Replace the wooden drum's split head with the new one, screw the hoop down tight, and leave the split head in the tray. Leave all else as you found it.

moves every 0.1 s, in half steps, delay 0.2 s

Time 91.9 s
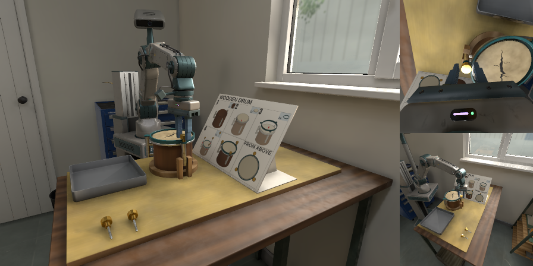C515 R487558437500600500429500570034e446486515

R500500500500550500500
R500498500500594500500
R502498501500616500500
R499500502500620500500
R499500502500620500500
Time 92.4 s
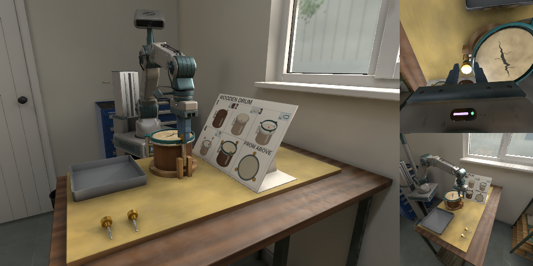C515 R487558437500600500468500595034e449486516

R500500500498622499500
R500500500498622499500
R500500500501620498500
R500498500501620498500
R500500500500622500500
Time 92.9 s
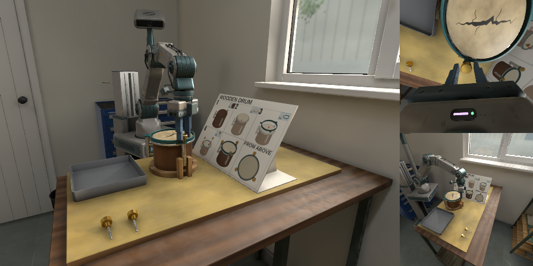C515 R487558438500600500579500562034e455486519

R502500501500622500500
R500500500500620500500
R500500500500620500500
R500500500500620500500
R500500500498622499500
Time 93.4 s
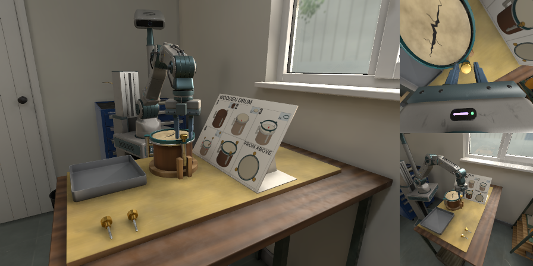C515 R487558438500600500590500456034e461487521

R500500500498622499500
R499500502501620498500
R500500500501620498500
R500500500500620500500
R500500500500612500479e529512508
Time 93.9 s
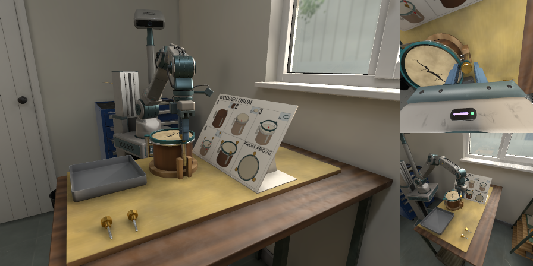C515 R487558438500600500510500401034e467489523

R500500500500572500500
hold
R500500500500504500500
R500500500500492500500
R500500500500450500500
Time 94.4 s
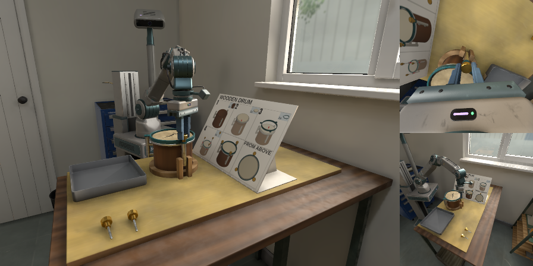C515 R487558437500600500447500415024e471491524

R500500500500404500500
R500500500500382500500
R500500500500380500500
R500500500500380500500
R500500500500380500500
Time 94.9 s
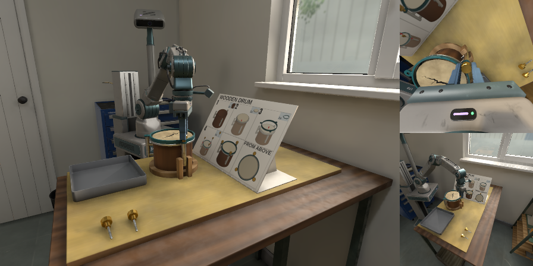C515 R487558437500600500514500401024e466489523

R500500500500378500500
R500500500500378500500
R500500500500380500500
R500500500500380500500
R500500500499378502500
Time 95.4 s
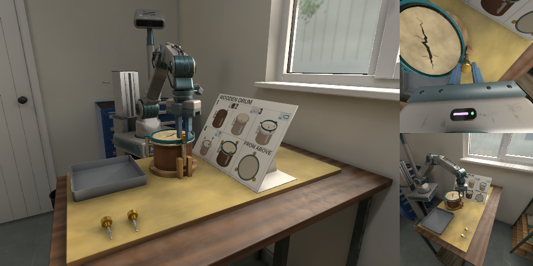C515 R487558437500600500598500480024e460487521

R500500500499378502500
R500500500499380502500
R500500500501380503500
R500500500501378503500
R500500500499378502500
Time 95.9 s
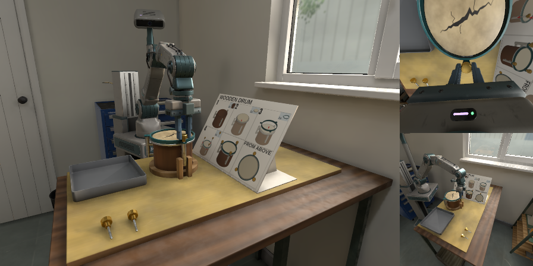C515 R487558438501600500569499572024e454486518

R500500500500380500500
R500500500500380500500
R500500500500378500500
R500500500500386500500
R500500500500430500500
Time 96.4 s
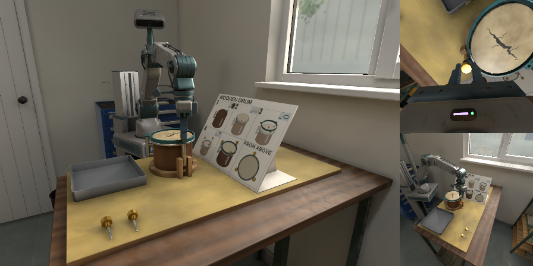C515 R487558438500600500465500594024e448486516

R500500500500474500500
hold
hold
R498500499500500500510
hold
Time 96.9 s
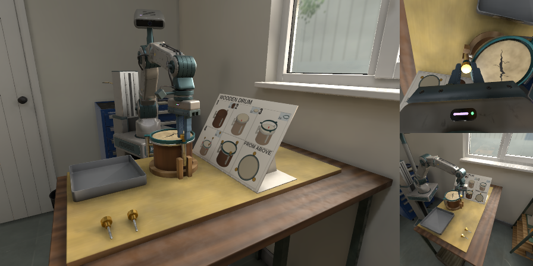C515 R487558438500600500428500570024e446486515

R500500500
hold
R500500500500510500500
R500500500500550500500
R500500500500594500500
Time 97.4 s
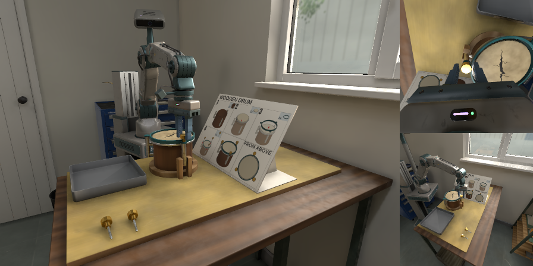C515 R487558438500600500430500572034e446486515

R502498501500616500500
R500498500498622499500
R500500500498622499500
R499500502501620498500
R500500500501620498500
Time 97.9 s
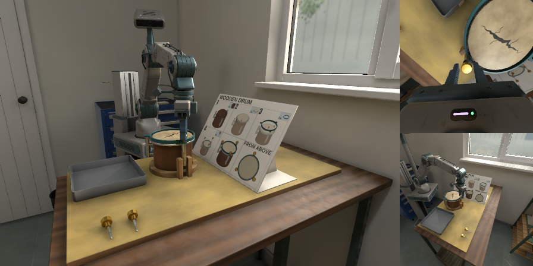C515 R487558437500600500524500597034e451486518

R500500500500622500500
R500500500500622500500
R500500500500620500500
R500500500500620500500
R502500501500620500500
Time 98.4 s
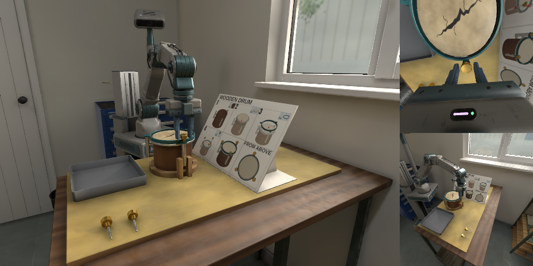C515 R487558437500600500598500521034e457486520

R500500500498622499500
R497500501498622499500
R499500502501620498500
R502500501501620498500
R500500500500620500500e531512508
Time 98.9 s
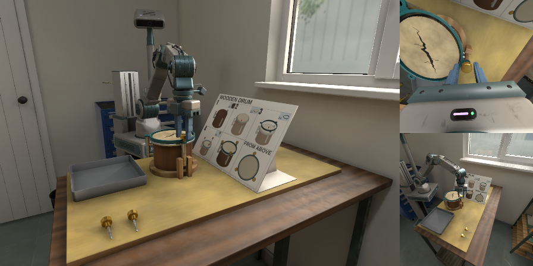C515 R487558438500600500561500421034e463487522

R500500500500622500500
R502498501500622500500
R500500500500612500479
R500500500498570499500
R500500500498526499500
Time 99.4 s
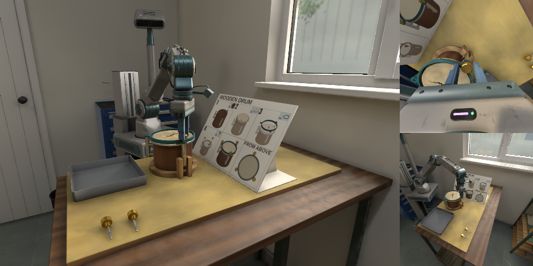C515 R487558437500600500451500413025e470491524

R500500500500504500500
R500500500500492500500
R500500500500450500500
R500500500500404500500
R500500500499382502500
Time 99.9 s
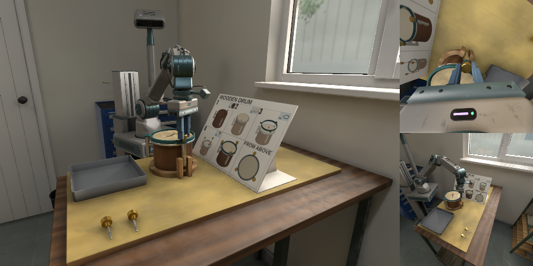C515 R487558437500600500469500405024e470490524

R500500500499380502500
R500500500500380500500
R500500500500378500500
R500500500500378500500
R500500500500380500500
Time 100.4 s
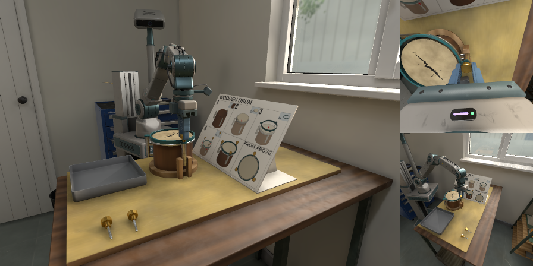C515 R487557438500600500564500423024e463488522

R500500500502380501500
R500500500501378503500
R500500500499378502500
R500500500499380502500
R500500500501380503500
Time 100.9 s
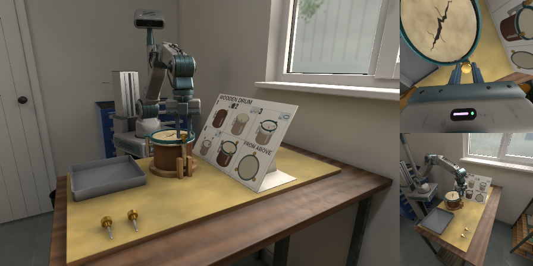C515 R487557438500600500597500525024e457486520

R500500500501378503500
R500500500499378502500
R500500500500378500500
R500500500500380500500
R500500500500380500500
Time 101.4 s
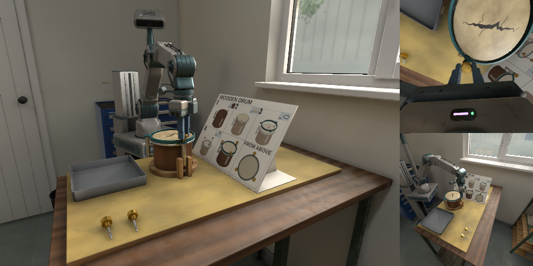C515 R487557438500600501508499600024e451486517

R500500500500380500500
R500500500500386500500
R500500500500428500500
R500500500500474500500
hold
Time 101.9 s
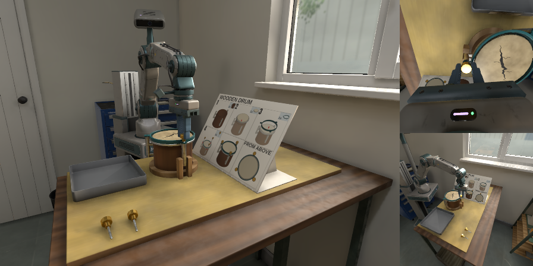C515 R487557438500600500429500570024e446486515

hold
R500500500500500500510
hold
hold
hold
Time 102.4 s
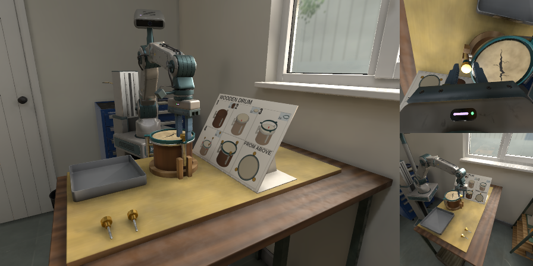C515 R487557438500600500429500570034e446486515

R498500499500508500500
R498500499500550500500
R500500500500596500500
R502500501500616500500
R502500501498620499500
R500500500498622499500
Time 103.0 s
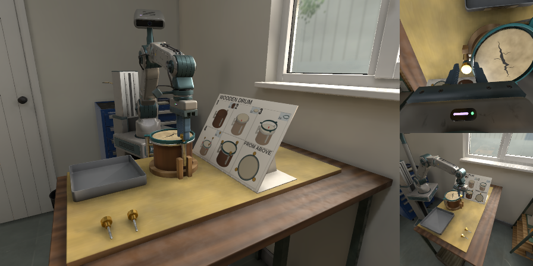C515 R487557437500600500468500595034e449486516

R499498502500622500500
R500498500501620498500
R500500500501620498500
R500500500500622500500
R500500500500622500500
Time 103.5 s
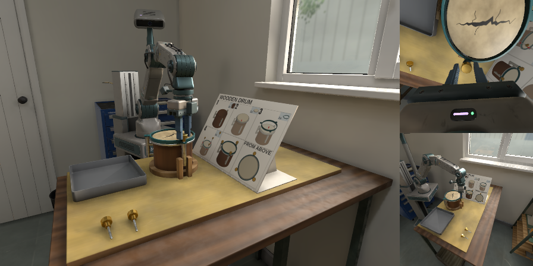C515 R487557438500600500579500562034e455486519

R500500500500620500500
R499500502500620500500
R500500500500620500500
R500500500500620500500
R500500500498622499500
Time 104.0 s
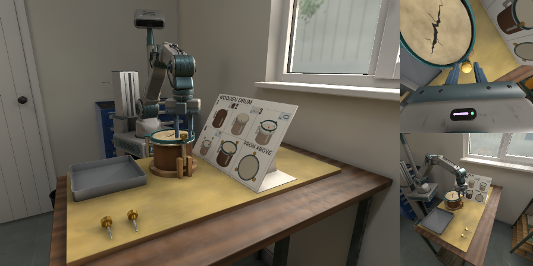C515 R487557438500600500590500456034e461487521

R502500501499622497500e530508512
R501500503501620498500
R500500500500620500500
R498500499500622500500
R500500500500614500479
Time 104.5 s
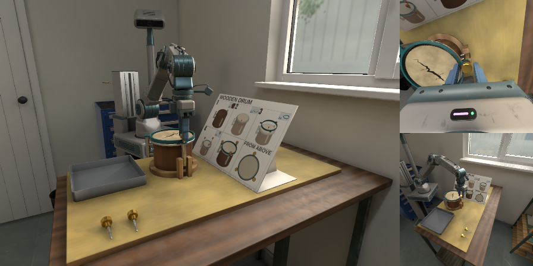C515 R487557438500600500499500400034e468489523

R502500501500570500500
R500500500500526500500
hold
R500500500500490500500
R500500500500448500500
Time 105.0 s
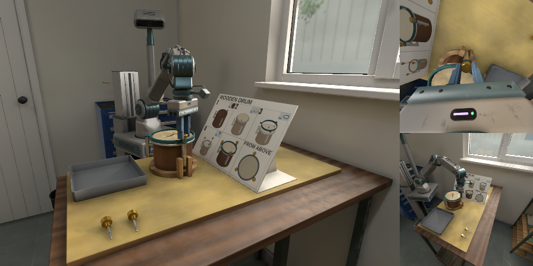C515 R487557438500600501447500415024e471491524

R500500500500406500500
R500500500500384500500
R500500500500380500500
R500500500500378500500
R500500500500378500500
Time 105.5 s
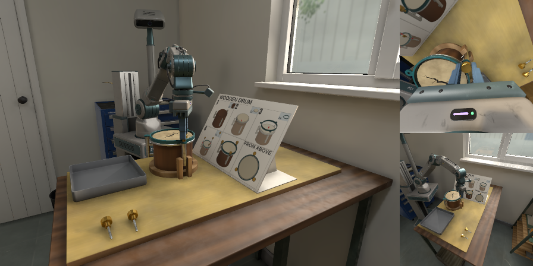C515 R487557438500600500514500401024e466489523

R500500500500380500500
R500500500500380500500
R499500502500378500500
R499500502500378500500
R499500502500380500500
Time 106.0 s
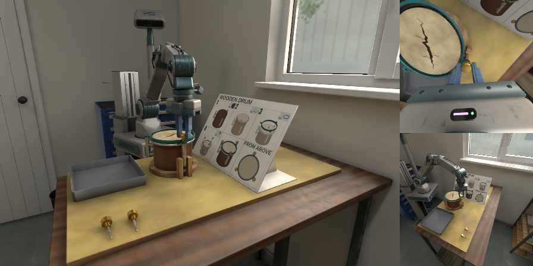C515 R487557437500600500598500480024e460487521

R499500502499380502500
R499500502499378502500
R497500501501378503500
R497500501501380503500
R497500501499380502500
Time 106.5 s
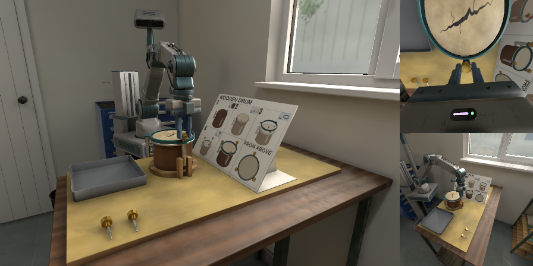C515 R487557437501600500560500580024e453486518

R497500501499380502500
R498500499499378502500
R498500499499378502500
R498500499499388502500
R498500499500430500500
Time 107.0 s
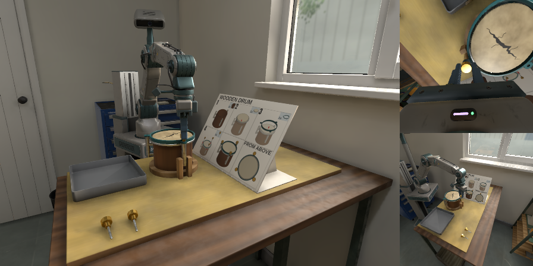C515 R487557438500600500464500593024e448486516

R498500499500474500500
hold
hold
hold
hold
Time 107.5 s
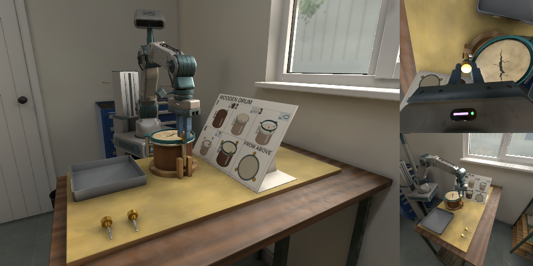C515 R487557438500600500429500570024e446486515

R498500499500500500510
hold
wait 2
R502500501500526500500
R500500500500574500500
R502500501500608500500
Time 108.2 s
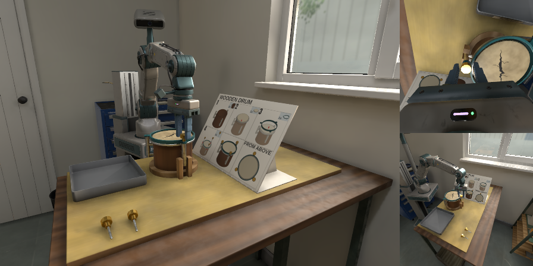C515 R487557437500600500430500572034e446486515

R502498501500620500500
R502498501500620500500
R500500500500620500500
R500500500498620499500
R500500500498620499500
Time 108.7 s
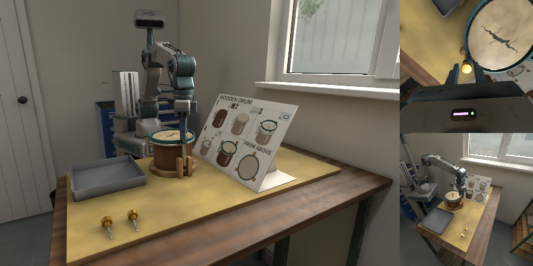C515 R487557437500600500533500594034e452486518

R499500502501620498500
R500500500501620498500
R500500500500620500500
R502500501500620500500
R500500500500620500500
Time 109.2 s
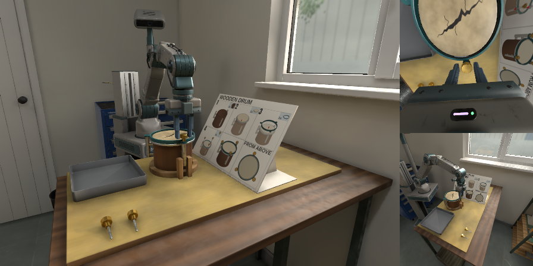C515 R487557437500600500597500522034e458486520

R500500500500620500500
R499500502500620500500
R499500502498620499500
R500500500498622499500e529508509
R500500500501622498500
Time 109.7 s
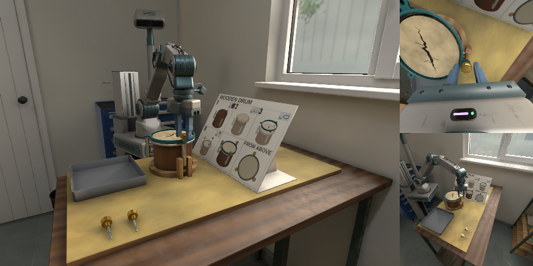C515 R487557438500600500563501422034e464488522

R501500498501620498500
R500500500500620500500
R500500500500592500479
R502500501500546500500
hold
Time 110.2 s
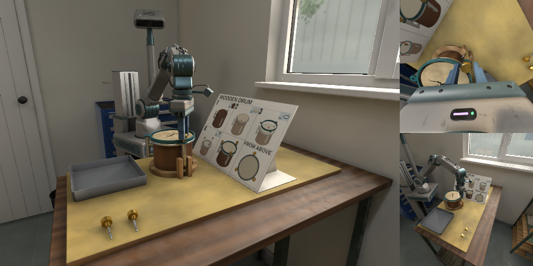C515 R487557438500600501459501409034e470490524

hold
R499500502500472500500
R499500502500426500500
R499498502500392500500
R499498502500380500500
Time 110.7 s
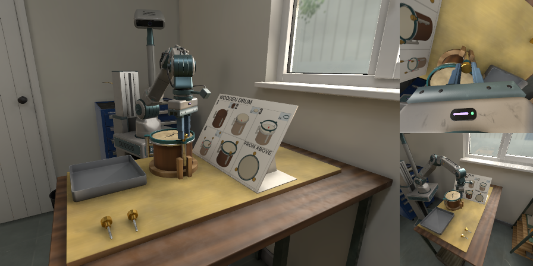C515 R487557437500600500462500407024e469490523

R498498499500378500500
R498498499500380500500
R498498499500380500500
R498498499500380500500
R498498499499380502500
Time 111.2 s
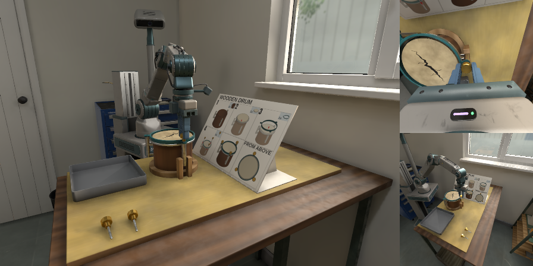C515 R487557438500600501565500424024e462487522

R500498500499380502500
R500498500500380500500
R500498500500378500500
R500500500500378500500
R500500500499380502500
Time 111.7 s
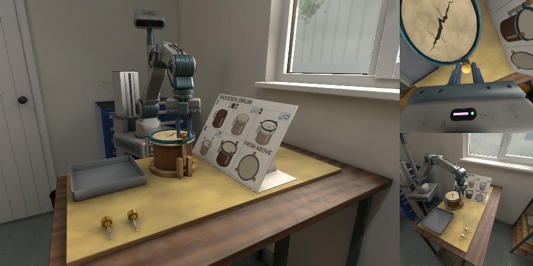C515 R487557438500600500593500537024e456486520

R500500500499380502500
R500500500502380501500
R498500499502380501500
R500500500500380500500
R500500500500380500500
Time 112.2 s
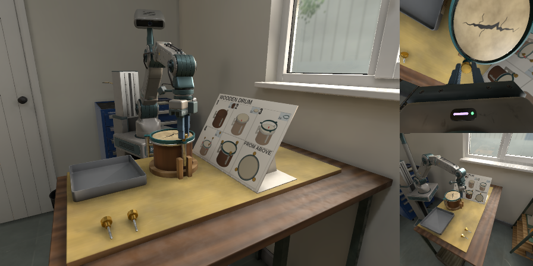C515 R487557438500600501508499600024e450486517

R500500500500380500500
R500496500500406500500
R499488502500454500500
R500488500
hold
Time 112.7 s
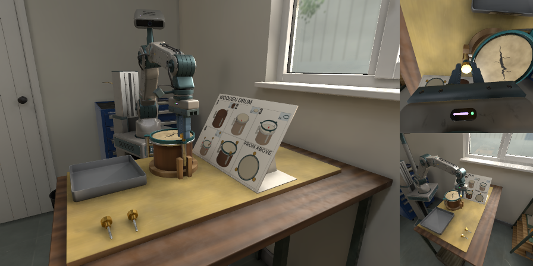C515 R487556438500600500429500570024e446486515

R500498500500500500500
hold
hold
hold
R500476500
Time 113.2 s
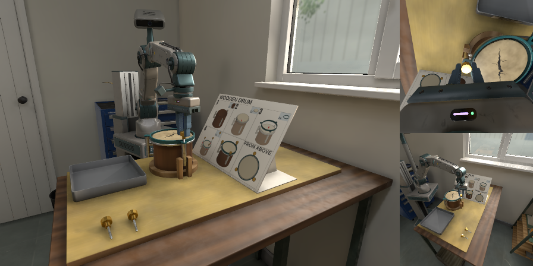C515 R487555438500600500429500570024e446486515

R499452497500504500500
R494432487496524499500
R490428472494546498500
R487446458494572493500
R487474452494592489500
